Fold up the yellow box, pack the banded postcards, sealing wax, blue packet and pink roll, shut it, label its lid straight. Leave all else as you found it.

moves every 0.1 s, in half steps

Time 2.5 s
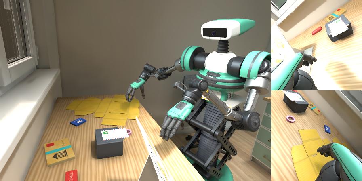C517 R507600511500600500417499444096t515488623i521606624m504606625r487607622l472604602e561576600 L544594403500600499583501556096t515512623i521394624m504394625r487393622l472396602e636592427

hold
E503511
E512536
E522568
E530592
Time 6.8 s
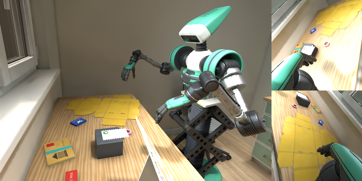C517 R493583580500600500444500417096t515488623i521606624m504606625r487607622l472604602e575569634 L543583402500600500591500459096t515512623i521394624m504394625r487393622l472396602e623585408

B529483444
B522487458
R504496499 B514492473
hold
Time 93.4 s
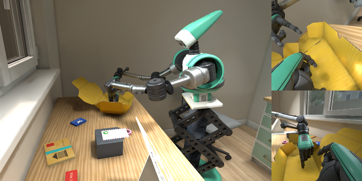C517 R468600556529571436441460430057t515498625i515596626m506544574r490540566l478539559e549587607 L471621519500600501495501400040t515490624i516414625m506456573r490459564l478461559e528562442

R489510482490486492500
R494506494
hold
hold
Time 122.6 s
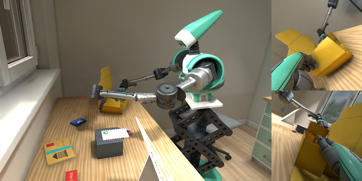C517 R478622551501578437468441426030t556604574i526644597m504654602r482645597l460623585e559581625 L455600481483589541489540409057t515489624i520417626m504417625r488416621l472414609e538564425

L511486588514498501500
L509508584514496503500i501499500
L511526582514494506500
Rt501499501 L510534570510490512500
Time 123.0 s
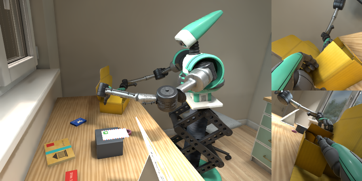C517 R478622551501578437468441426029t555604574i526644597m504654602r482645597l460623585e559581625 L458598500479584549491549413057t515489624i521418626m504417625r488416621l473415609e539568426

Rl498496505 L510540548505484520500
L509540524497482526500e535518469
Rt501499502 L508540512491480530500e533508467
Rl498493508 L504538514485482531500
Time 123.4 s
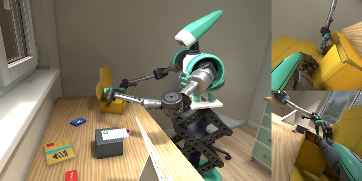C517 R478622551500578437469440426030t555604575i526644597m504654602r482645597l460625582e559581625 L460605507460579545493547412060t514491624i521417625m504417625r488416621l472415609e545572421

Rt501499501 L503528518481486527500t501497500
Rl499492509 L499518518483490519500
L498510512490496510500t502494500i500501500m500501500r500505500l500504500
L496508506t503488500i500504500m500502500r500506500l500505500
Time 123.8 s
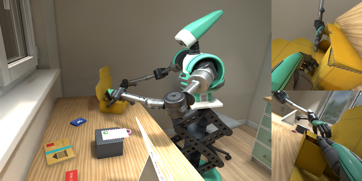C517 R478622551500578437469440426030t555604575i526644597m504654602r482645597l460624584e559581625 L460607509445576534494537407063t513494624i521416625m504417625r488417621l472416609e547570418

Rt502499500 Lt503486500
Lt503485500i500505500m500502500
hold
Rt501500500l498494506 Lt503488500
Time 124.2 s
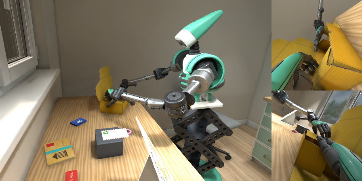C517 R478622551500578437469440426030t555604575i526644597m504654602r482645597l460623585e559581625 L460608508444576533494536407058t513492624i521418626m504419625r488422621l472419609e547570418

Lt503490500i500502500
Rt501499500 L496508506498500500500t503487500i500503500
Rl499494505 L496514506488498504500t504481498i500506499m500502499
L496518506480498509500t504478498i500508499m500503499l500501500
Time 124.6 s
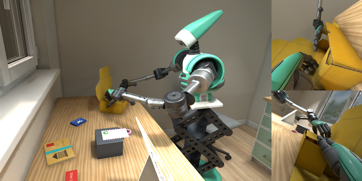C517 R478622551500578437468441426029t554604574i526644597m504654602r482645597l460622586e559581625 L460608508443576531494534406056t513490624i521419625m504420625r488422621l472419609e547569418

Rl499494505 L498520506476498513500t504479498i500509499m500504499r500502500l500502500
Rt505498501l498497504 L500520504476498513500t504480498i500508500l500502500
Rl498498503 L498520502478498513500t505480497m500502500
Rt504498501 L498520502482498511500t506477496i500510499m500505500r500501500l500501500
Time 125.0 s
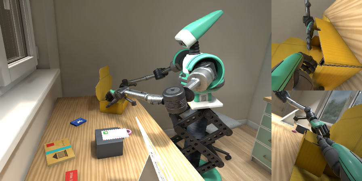C517 R478622551501578437468441426030t556604574i526644597m504654602r482645597l460623584e558581624 L460610507435574517494518402044t512483624i521425625m504424624r488424622l473421609e545564417

Rt501499501l498495506 L498518502484498509500t507477496i500511498m500506500r500505500l500505500e494488500
Rl498494506 L498518502486498506500t507476495i500511497m500507499r500506500l500507500e494490502
Rt500499501 L498518502486500506500t508475494i500509498m500506499r500506500l500507500
Rt500499501l498494507 L498518502486500506500t508475493i499509498m500505499r500505500l500505500
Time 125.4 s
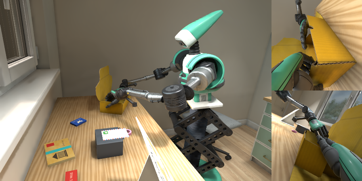C517 R478622551501578437468441426029t555604574i526644597m504654602r482645597l461622586e559581624 L460612506429570509495507400029t511476623i521433624m504432623r488429622l473428609e544562417

Rt500499501 L500518502488500506500t508475494i499508499m500504500r500504500
Rt502498502 L500518502488500506500t508474493i500509498m500504500r500504500l500503500
L498518502488500506500t509473492i500509498m500504500r500503500l500503500
Rt502499501l498493508 L498518502488500504500t509473491i500510497m500505499r500504500l500504500
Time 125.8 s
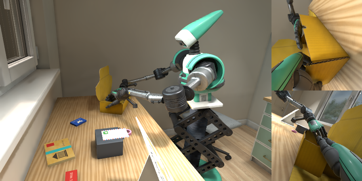C517 R478622551500578437468440426030t554604575i526644597m504654602r482645597l460624584e559581624 L460613505425566503495499400018t511471623i520437623m504437623r488435622l473432609e545563417

Rt501499500 L498518502488500502500t509473490i500511497m500504499l500504500
Rt499500500l498492508 L498518500486500502500t509472489i500513496m500504499r500503500
Rl498491509 L498520500486500502500t509471489r500502500l500502500
Rt498501500 L498520498488498500500t510471488i499514495m500503499
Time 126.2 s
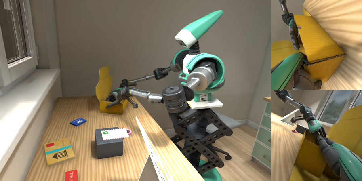C517 R478622551500578437469440426029t552604575i526644597m504654602r482645597l460623585e559581624 L460613504423563499495492400014t512468622i521438624m504440623r488438622l473436609e545564417

Rt501500500l498494505 L498518500m500503499r500501500l500501500
Rt501500500l498495505 L498516500496500498500
Rt500500501 L498518500m500504498
Rt500500501 L498520502
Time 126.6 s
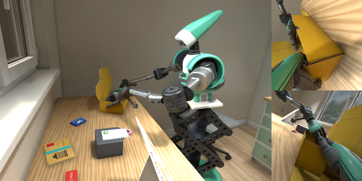C517 R478622551500578437468441426028t551605574i526644597m504654602r482645597l460622586e559581624 L460613504422563497495489401012t512467622i520438624m504440623r488439622l473437609e544564417

Rl499494506
Rt499500501l499494506 L498520502
Rt500499501l500494506
Rl500496505
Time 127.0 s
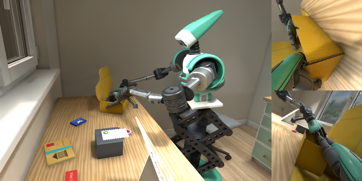C517 R478622551500578437468441426028t551606574i526644597m504654602r482645597l459621586e559581625 L460614504422562497495489401012t512467622i519439624m504441623r488439622l473437609e544564417

Rt501498501 L498518500
Rt500499501 L498510500
Rt500500501 L498502500500500500500
Rt500500501
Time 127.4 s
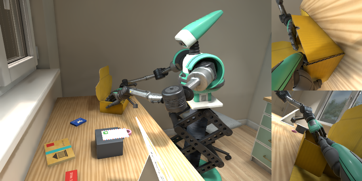C517 R478622551500578437468441426028t550605574i526644597m504654602r482645597l461624584e559581625 L460613503422563497494489401012t513467622i520438624m504441623r488439622l473437609e545564417

Rt499500500 L498502502
Rt499500500 Lt509471488i500516495m501507498r500503500l500503500
Rt502499500
Rt502499501
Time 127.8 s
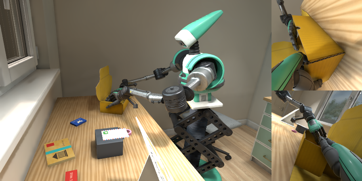C517 R478622551500578437468441426028t549606574i526644597m504654602r482645597l460623585e559581625 L460613504422562498494489401011t514466623i520439624m504441623r488441622l473439609e545564417

Rl498493507 Lm500507497
hold
hold
L498502500
Rl498494506 L498498500
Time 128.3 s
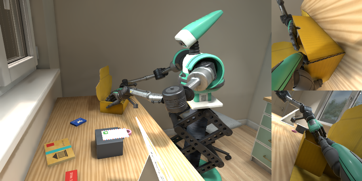C517 R478622551500578437468441426028t550605574i526644597m504654602r482645597l460622586e559581625 L460613503422562498494489401011t514466623i520439624m504442623r488442621l473440609e545563417

hold
L496498500500500500500
Rl498495506
hold
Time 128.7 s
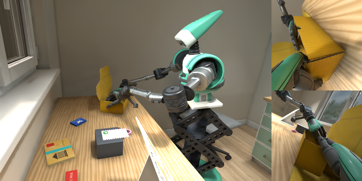C517 R478622551500578437469440426028t550605574i526644597m504654602r482645597l460624584e559581625 L460612504422562498494489401011t515466623i520439624m504442623r488442621l473440609e545563416

Rl498495506 Lt506471487m500507496
Rl499494506
hold
Rl499493508
Rl498492508
L496498500
Rl498492508 L498494500t505472488m501507497
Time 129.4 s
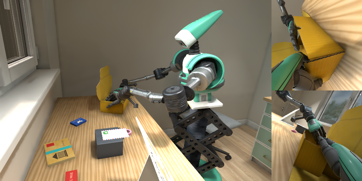C517 R477621551499578437469440426028t550605575i526644597m504654602r482645597l460624584e559581625 L460612503422562498494489401010t515466623i520439624m504442623r488442621l473440609e545563416

Rt501500500l498492508 L498494500500500500500
Rl498493507
Rt501500499l498492507
Rt500500499l498493506
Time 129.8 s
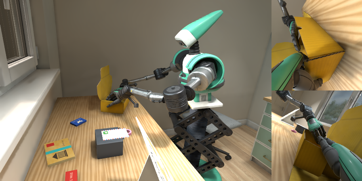C517 R477621551498578437469440426028t551605574i526644597m504654602r482645597l460623585e559581625 L461611504421562499493490401010t515465623i520439624m504441623r488442621l473440609e545563416

Rl499492507 Lt504473488m500508496
Rt499501500l498493506
Rt498501500l499493506
Rt499500500l498494505
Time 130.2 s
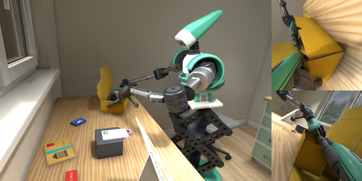C517 R477621551498578437469440426028t550606574i526644597m504654602r482645597l460623585e559581625 L461611504421562499493490401010t515465623i519439624m504442623r488442621l473440609e545563416

Rt502499500l498495503
R508536498t505498500l498496503
R508514496t506498501l499497501 L492504500
R504486494502500488500t507497501l499497501e496484510 L494506500
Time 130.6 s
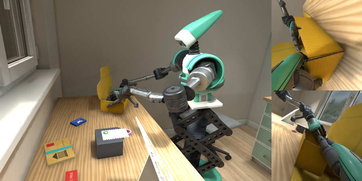C517 R478622551502578438467442426029t553605574i526644597m504654602r482645597l460621585e559581625 L461612504422562499493490401010t515465623i519439624m504442623r488442621l473440609e546563416

R493456480506506492500t505498501l499499500e493470518 L494508500t503473488m501508496
R481432467512512496500l499499502 L496506498t503471487i501517494m501511495r500501500l500501500
R472428451520518499500t499500500l501502500 L498506496t502478492i501514496m501509497r500502500l500502500
R466434441526522501500l501502499 L500506496t501482494i500512497
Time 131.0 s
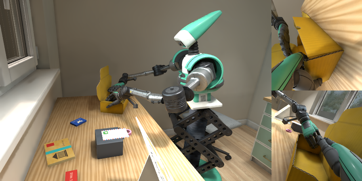C517 R474610544498584447459451423030t556604574i526644597m504653602r482645597l460621587e556574628 L460613504421562499493490401008t515464623i521439625m504442623r488443622l473441609e545564416

R460438437528524501500 Lt501481493i499513496m500509496
R458438437526526503500l501500500 Lt502477490i499515494m500509495
R458438437526526503500l500500501e443416472 Lt502474488i500517493m500510494
R458438435528524503500 L500506498t503473488i500518493
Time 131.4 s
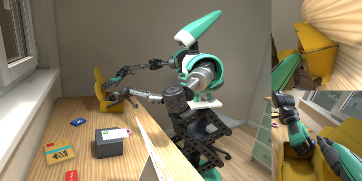C517 R466599533490592463448463423030t555604574i526644597m504653602r482645597l461621587e546560625 L460613504421562499494490401007t515463623i521439625m503443623r488444621l473442609e545564416

R458438435528524503500l499501499 Lt502473488i499519492m501511494r500501500l500502500
R462446439526524503500l499502498 Li498518493
R475464463516516501500l498502498
R488486486l499501499
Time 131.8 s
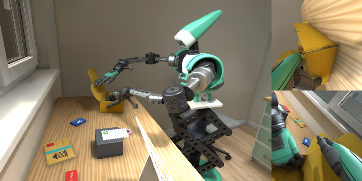C517 R459588523484597481437475426030t555604574i526644597m504653602r483644598l460623585e536545614 L460613504421562499494490401006t514462623i521440625m503443623r488444622l473444609e545564416

R496500502502502500500l500501499 Li499519492r500501500
hold
R500502500
Ri500499500
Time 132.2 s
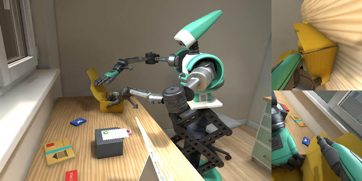C517 R458588523484597482437476426030t555604574i526644597m504653602r483645598l460624584e536545614 L460613504421562499494490401006t514462623i519440625m503443623r488445622l473444609e545564416

Rt502496503i497489511m500494506r499499501 Lm501512494r500505498
Rt501485510i491461527m499456523r500481514l501491509
Rt493471513i490428529m500410509r504429520l506456521
Rt480461508i495424515m502405470r506402487l514423501
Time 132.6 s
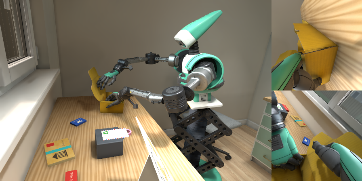C517 R459588523484597482437475427000t554589585i517604624m503603625r484616616l462609597e536545614 L460613504421562499493490401006t514462623i519440625m502443623r487446621l473444609e545564416

Rt469457496i500445501m503441450r505424453l514429469 Lt502474488i501519492r501503499
Rt476469493m502481464r503468452l503462457
Rt486482495l504491475
Rt494496498m500499496r501500493l504500493
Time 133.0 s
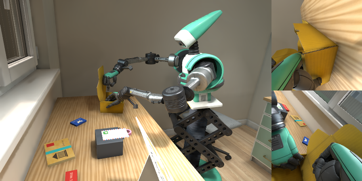C517 R458589523484597482437476427000t524547581i517551625m506544576r490540568l475538563e536545614 L460613504421562499494490401005t514462623i521441625m502444623r488446622l473444609e545564416

Rt497497499i500497499l502501496 Li499517493
Rm500500499r500500499
R498502494500498500500 Lt501477491i499514495m502510495
R489510462500490500500 Lt500482493i499511496m502509495r500502499
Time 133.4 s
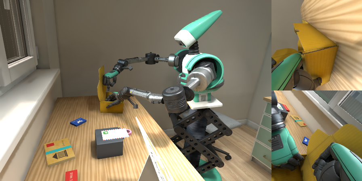C517 R458589522484597481437476426000t521544580i517548624m506544574r490540566l477539559e536545614 L460613504421562499494490401005t514463623i521441625m503444623r488446622l473444609e545564416

R478520431500482498500 Lt500486495i499510497m502508496
R473530415500478498500l501500501 Lt500488496i500510496
R473534421500480500500 Lt499489496m501507496r500501499
R484542451500486502500e484524443 Lt499490497i500509497m501507497
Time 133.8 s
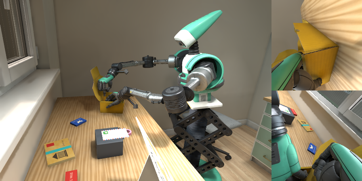C517 R453595506488597480448476418000t521544580i517548624m506544574r490540566l478539560e529551598 L460613504421562499494490401006t513464623i522441625m504444623r487446621l473444609e545564416

R493546480 Lt500490497i499507497m501506497
R498538500 Li499507498
R500526502 Lt500490497m500505498
R498518502l499500500 Li500506498
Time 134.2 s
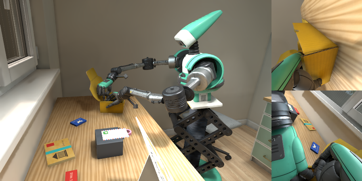C517 R453601505487597480450476417000t521544580i517548624m506544574r490540566l478539560e529554595 L460613504421562499494490401007t513465623i521441625m504444623r487446621l473444609e545564416

R498516504 Lt501490497
R498516506i500499500 Lr501500500
R498522508
R498526510i500501500
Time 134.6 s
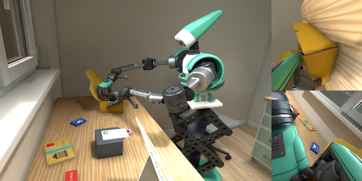C517 R453602505486597478450474417000t521544580i517547624m506544574r490540566l478539560e529555595 L460613503421562499494490401006t513464623i521442625m504444623r488446621l473444609e545564416

R498530510
hold
Ri500501500 Lt502493498i500504499m501504498r499500500
Rt500501500l500499500 Lt502492498i500505499m501505498
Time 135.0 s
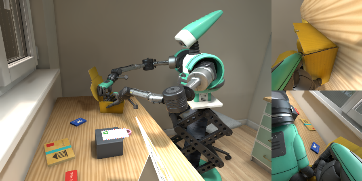C517 R453602505486597478450474417000t521543580i518546624m506544574r490540566l478539560e529556596 L460613503421562498494489401005t513464623i521442625m504444623r488445621l473444609e545564416

Lt503491498
R496526508 Lr500501500l499501500
Lt503490497i499506498
R498520510l500501500
R502488514i499501500 L498498500m500506497r501502499l500501500
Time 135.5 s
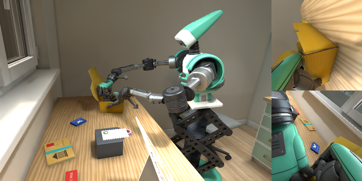C517 R453602506486597478450474417000t521544580i518547624m506544574r490540566l478538560e529556596 L461613503421562498494489401005t513464624i521442625m504444624r487445621l472445609e545564416

R509452524i499501500 L498492500
R522432549i499502500e514460560 L498492500
R535440571i500501500e525466577 Lt502492498i500505499m500505498r499500500
R528468557e522482557 Li500504499m500504499
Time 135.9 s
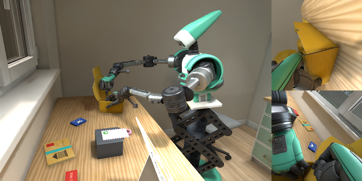C517 R457593515487597480449476417000t521544580i518546624m506544574r490540566l478539560e532550607 L460613504422562499493489401005t514464624i521443625m504445623r488446621l472445609e545563416

R513486524 Lt502493498i500503499m500503499
Ri500501500
R500502498500500498500 Lr501500500
hold
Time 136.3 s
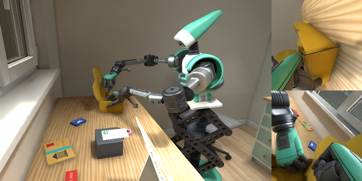C517 R459591518487597479450476417000t521544580i518545624m506544574r490540566l478539560e534549609 L460612503422562498494489401005t514464624i521443625m504445624r487446621l472445609e545563416

Ri500501500
L502496502
R504498500 L504496500
R504496500 L504496500
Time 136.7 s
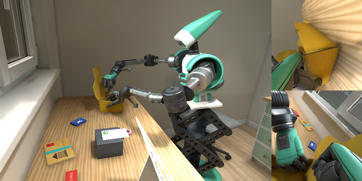C517 R459591518488597479449476417000t521544580i518545623m506544574r490540566l478539560e534549610 L460612504422562499493489401005t514464624i521443625m504444624r488445621l472445609e545563416

hold
L502498500
hold
hold
Lt501497499i500501499m500502499
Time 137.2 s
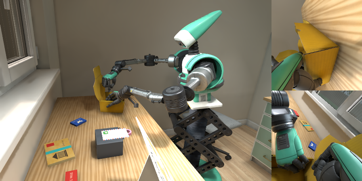C517 R459590518488597479449476417000t521544580i518545623m506544574r490540566l478539560e534549610 L461612504422562498494489401005t514464624i521443625m504444624r488445621l472445609e546563416

Lt500501500i500499500m500499500
Lt500501500i500499500r500499500l500499500
Lt500501500i500498500m500498500r500497500l500497500
Lt500501500i500498500m500498500r500496500l500497500
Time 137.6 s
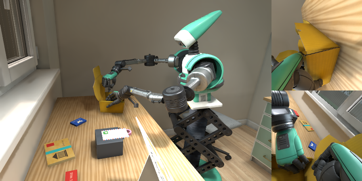C517 R459590518488597479449476417000t521544580i518545623m506544574r490540566l478539560e534549610 L461612504422562499494489401011t514467624i521439626m504442624r488444621l473444609e546563416

Lt500504500i500496500m500495500r500494500l500494500
Lt500510499i500491499m500490500r500491500l500489500
Lt500517499i499485499m500486501r500487500l499486501
Lt500517499i499483498m500485501r500484500l500484500
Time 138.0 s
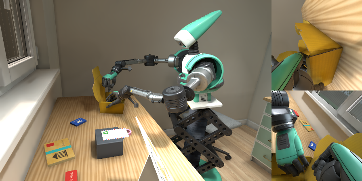C517 R459590518488597479449476417000t521544580i518545623m506544574r490540566l478539560e534549610 L461611504422562499494490401038t514480624i521425625m504430625r488431621l472430610e546563416

Lt501508501i499486499l500487500
Lt501501501i500492499
Li500497500
Li500500501
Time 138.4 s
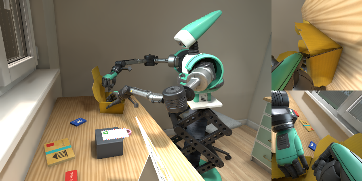C517 R459590518488597479449476417000t521544580i518545623m506544574r490540566l478539560e534549610 L461612504422562499494490401051t515485625i520415624m504422625r488422621l472420609e546563416

Li501502501
Li501504501
Li501505501
Li500506501
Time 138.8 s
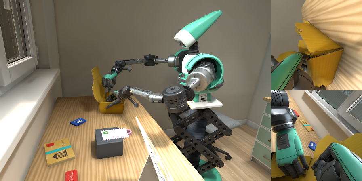C517 R459590518488597479449476417000t521544580i518545623m506544574r490540566l478539560e534549610 L461612504422562499494490401049t515484625i521418625m504422625r488422621l472420609e546563416

Li500505500
L512484500i500504500
L526464499i500503500
L536450501e513476482
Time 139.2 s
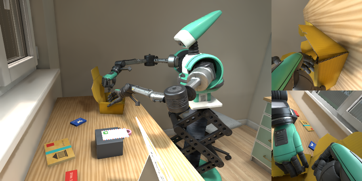C517 R459590518488597479449476417000t521544580i518545623m506544574r490540566l478539560e534549610 L464607503422562499494489401047t515484625i521423626m504422625r488422621l472420609e547562414

L538448501
L534450501502498494500
L530454499504494488500i500499500
L522462497507490480500
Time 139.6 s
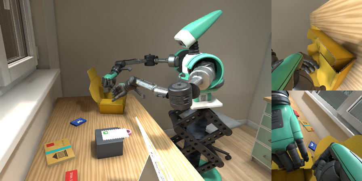C517 R459591518488597479449476417000t521544580i518545623m506544574r490540566l478539560e534549610 L471598503425566498496492400047t515485625i521423626m504422625r488422621l472420609e549557411

L516472493511486472500
L510480494513486468500
L506482494513486468500
L506484492511486468500
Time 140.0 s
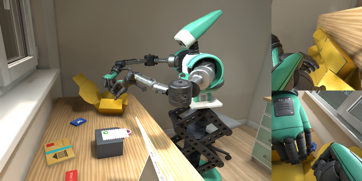C517 R459590518488597479449476417000t521544580i518545623m506544574r490540566l478539560e534549610 L473594502439579497503499400047t515485625i521423626m504422625r488422621l472420609e549555411

L506484490511486468500
L503484482511484468500
L505482474511484468500
L504480456509486468500
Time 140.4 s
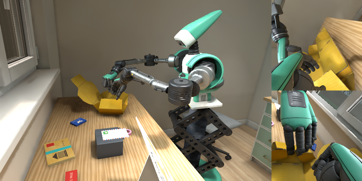C517 R459590518488597479449476417000t521544580i518545623m506544574r490540566l478539560e534549610 L475592499459591499514505401047t515485625i521423626m504422625r488422621l472420609e548553410

L504478442505486468500
L504476432505486466500
L504476430505486466500
L502482452503492476500
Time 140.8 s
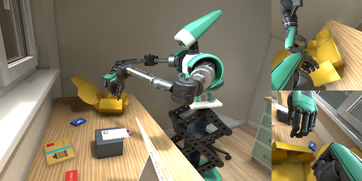C517 R459590518488597479449476417000t521544580i518545623m506544574r490540566l478539560e534549610 L477587486482598500525505403047t515485625i521423626m504422625r488422621l472420609e551551408

hold
L500498498
hold
hold
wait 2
